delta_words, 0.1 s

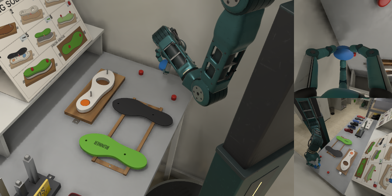R 148 843 1054, -11 92 37, -92 5 -38, 43, tips 0 -29 152, 25 15 152, -27 15 152. Base. Camera 934, 5 71 71, 100 -8 0

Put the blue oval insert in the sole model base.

R left 14 up 9 near 4 tipaway 8 ccw 6 tipleft 1 close 15t500514495i480489491m519490492 B500500500
